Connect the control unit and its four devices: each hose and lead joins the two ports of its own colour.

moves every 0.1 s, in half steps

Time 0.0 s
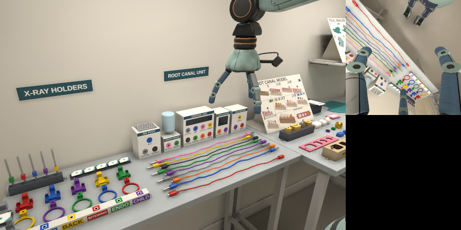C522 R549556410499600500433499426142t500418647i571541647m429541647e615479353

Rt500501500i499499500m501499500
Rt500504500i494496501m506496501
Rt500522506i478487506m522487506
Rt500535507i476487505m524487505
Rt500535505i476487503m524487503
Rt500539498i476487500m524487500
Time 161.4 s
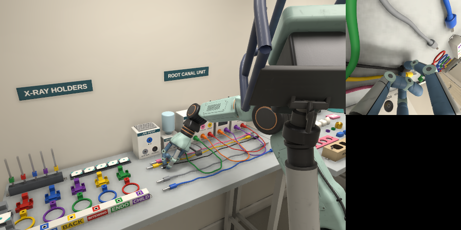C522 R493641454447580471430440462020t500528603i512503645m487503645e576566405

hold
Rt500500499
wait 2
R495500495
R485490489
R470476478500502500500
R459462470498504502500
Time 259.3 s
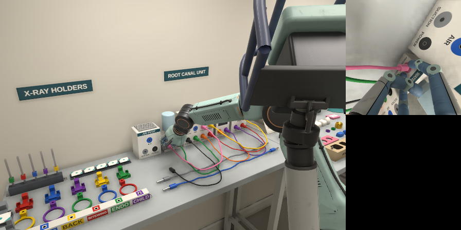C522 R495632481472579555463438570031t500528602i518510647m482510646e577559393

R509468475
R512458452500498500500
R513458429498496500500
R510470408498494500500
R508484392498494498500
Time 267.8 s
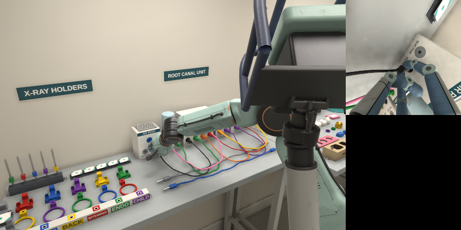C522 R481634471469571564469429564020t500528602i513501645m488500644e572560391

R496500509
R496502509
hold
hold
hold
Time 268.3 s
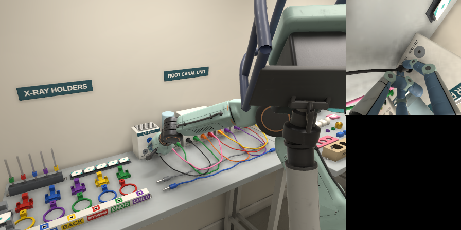C522 R480634472469571564469429564020t500528602i513499644m488499643e571560391

R496502511493500514500
R494502518486500528500
R496502519481500533500
R494504518484498528500
R491504516497500507500
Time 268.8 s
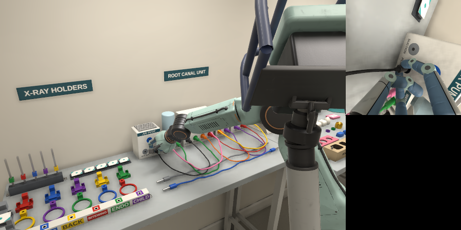C522 R480634475454569556484432571020t500528602i513496642m488496642e575559392

R489502515510500481500
R487502513518500469500
R487504515519500467500
R487504515521502465500
R487504515518502469500
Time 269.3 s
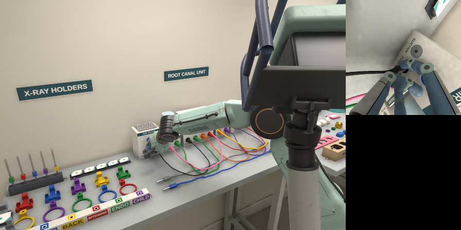C522 R478633475474570566464429561023t500528602i511492640m487491641e568563393

R491504516505500493500
R495506515492500518500
R502506508492500518500
R504506499
R502506498
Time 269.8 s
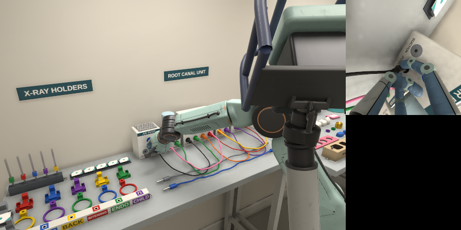C522 R479634475469570564469429563021t500528602i512494642m487494642e569562393

hold
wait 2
Rt500500501i509505499m491506499
hold
Ri509505499m491506499
Rt500500499i511509502m490508501
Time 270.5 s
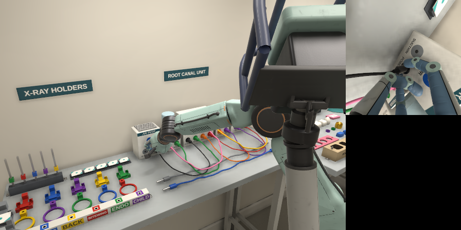C522 R479634475469570564469429563027t500528602i518499641m481500641e569562393

Ri505510505m498506503
Ri503514506m501504503
Ri497516505m505504504
Ri496518505m508504504
Rt500500501i496518505m508505503
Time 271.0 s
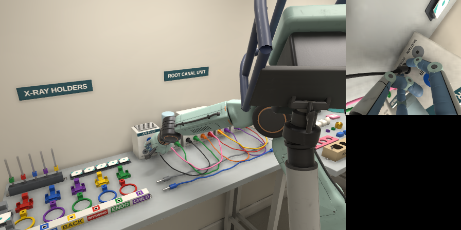C522 R479634474469571564468429563030t500528601i520504644m480505645e570562392

Ri498519505m506506502
Ri500521504m501507500
Ri503522503m496507498
R498498509
R502484502500498500500
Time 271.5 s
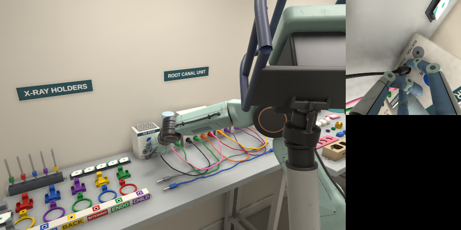C522 R479634474469571564468429563029t500528602i519505645m483508644e570561392

R508470490500494500500i504502499m494495500
R517462474498478500500i506499498m495492500
R521468458496462499500i507492497m499495500
R524474452495452497500i499498500m503502501
R524480450495448495500i496502502m504505502
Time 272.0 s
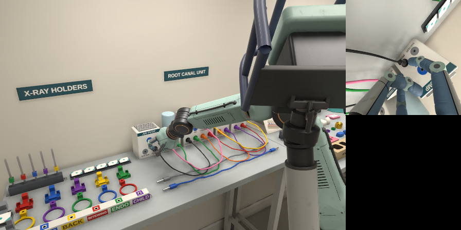C522 R483626465454572552452431554035t500528602i525506644m478505644e581555387

R520486452495446495500i494504503m504505502
R518488453495444497500
R518492453495444497500
R518494451497440495500
R518496451497438495500i499501500
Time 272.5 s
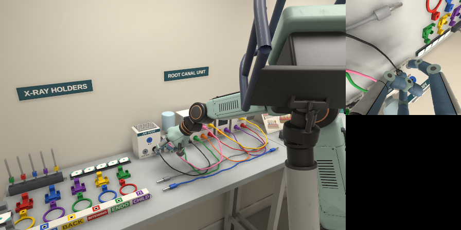C522 R488623452438575523429434525031t500528602i519510647m482510646e590551383

R516498451497436495500
R514502452499436494500
R514508454499436494500
R513512458499442494500
R510514463499446496500
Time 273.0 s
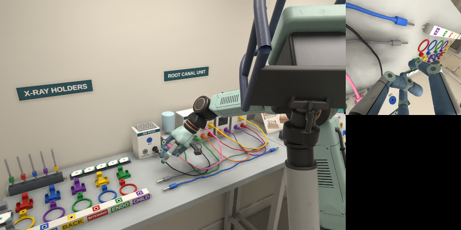C522 R492624439439578487424438482031t500528602i518511647m482510646e588552386

R509518469499456496500
R507522478499468496500
R503520485500480498500
R500518492
R501512496
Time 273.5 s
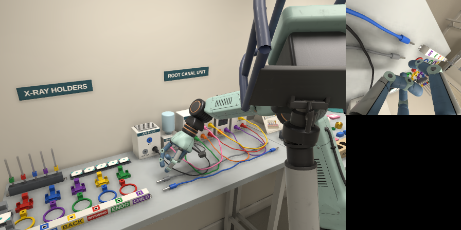C522 R493629433446579472430439463031t500528602i518511647m482510646e585555390

R502506500
hold
R500502500
hold
hold
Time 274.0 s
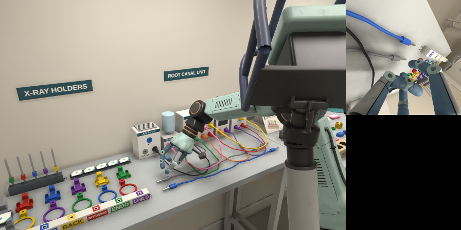C522 R494630432446579472430439463031t500528602i518511647m482510646e585555390

hold
R507516505
R514532509502498498500
R512540508
R505538503
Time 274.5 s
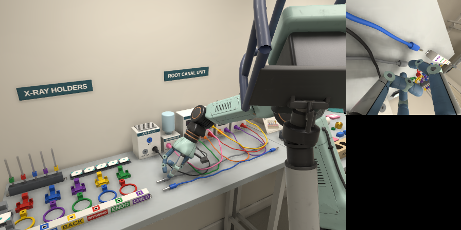C522 R496637434447580472430440462031t500528602i518511647m482510646e584555391

R502530502
R500520502
R500510500
R500504500
R500502500
hold
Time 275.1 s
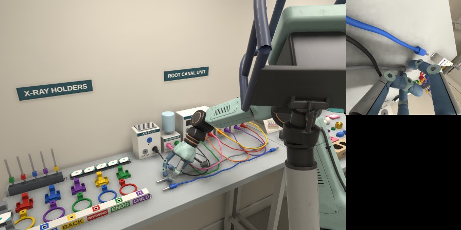C522 R496641434447580472429440462031t500528602i518511647m482510646e583556392

hold
hold
Ri486491496m515492495
Ri484490494m516491494
Ri484491493m516491494
Ri481491489m518492491
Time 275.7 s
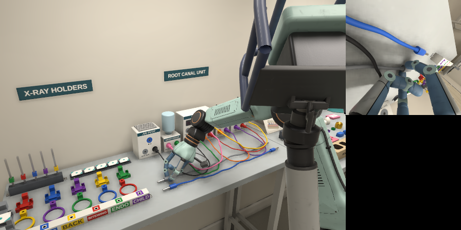C522 R496641434447580472430440462021t500528602i513505646m487504645e583556392

hold
Ri481494489m518495490
Ri481495490m518496491
Rt500500499
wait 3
R494498493
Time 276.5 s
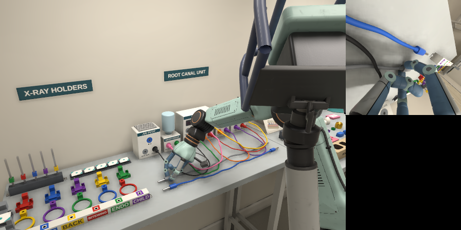C522 R496640434447580472430440462020t500528601i513503645m488503645e583556392

R485490487500502500500
R470476478
R459462470498504502500
R445450467497508507500
R433440466496510509500
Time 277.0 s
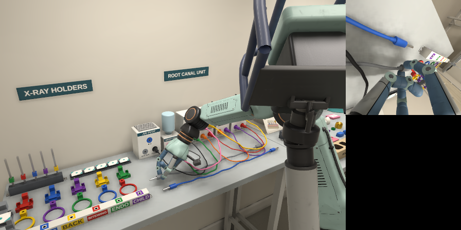C522 R487633428445579473429438465019t500528601i512501645m488501645e583555389

R426430470495510513500
R421424475491512516500
R421418479492514518500
R422414483492514520500
R431408487493514522500
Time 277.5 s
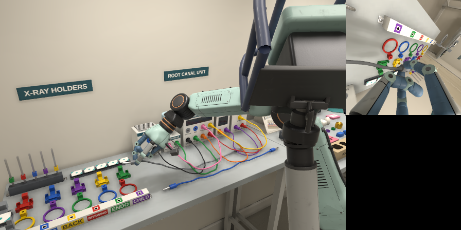C522 R465611421431568476436427477019t500528601i512501645m488501645e580556388

R437402492493514522500
R449396499494514520500
R458392503496514517500
R471388507496512517500
R480386511496512517500
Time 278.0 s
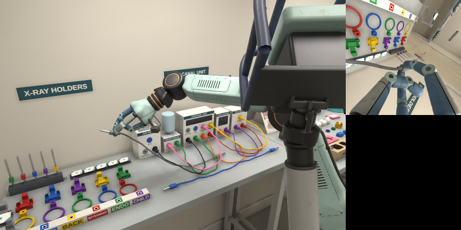C522 R451582421418554482447416488019t500528601i512501645m488501645e577556387

R485386514498512517500
R487386513498510519500
R489386515497510521500
R489386517497512523500
R489386517498514527500
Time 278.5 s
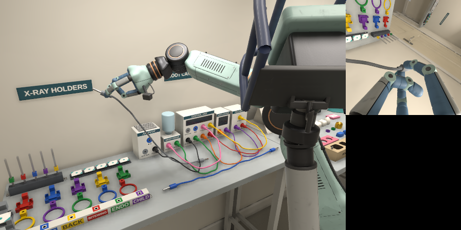C522 R448550426408539490462408495019t500528601i512501645m488501645e573558388

R487390515498514529500
R487390517498514529500
R490386521499516531500
R499390525499520531500
R514396528500526527500
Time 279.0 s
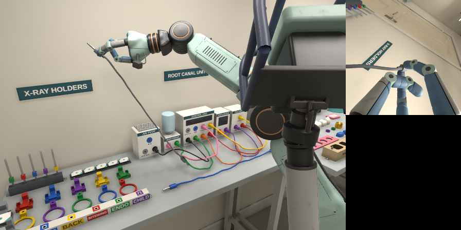C522 R445519431401513504487401500019t500528601i512501645m487501645e566563390

R544416533502532516500
R570444540501534504500
R593478541498536492500
R597518538494536483500
R596546534491538479500
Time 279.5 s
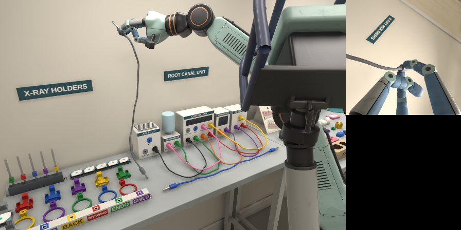C522 R465508442407512534488401504019t500528601i512501645m488501645e581554384

R587566530491536477500
R577580526489534478500
R570586521489530478500
R567594518487528478500
R563594517485526481500
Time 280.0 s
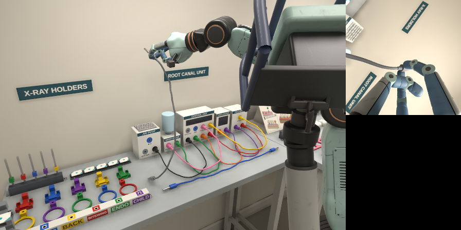C522 R484527448422531555475405517019t500528601i512501645m488501645e602548375

R563592515485524481500
R565594514483524481500
R567594514482522482500
R565592514482520482500
R563590517482518482500
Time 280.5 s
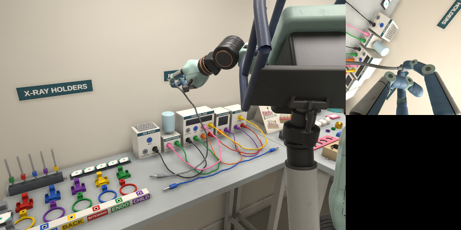C522 R505556453444553564465415540019t500528601i512501645m487501645e612547369

R562592519482516484500
R561594523480516484500
R556594530480514484500
R548596540482514485500
R540594549483512487500
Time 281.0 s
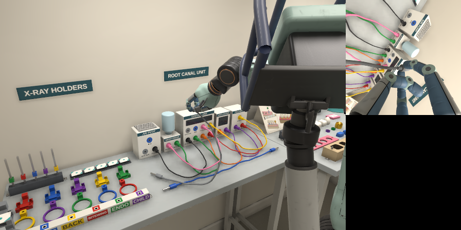C522 R521582460460570560462428558019t500528601i512501645m487501645e611546365

R529596557483510489500
R519594565486508491500
R512582565490508492500
R508572562492506494500
R505556548493504495500
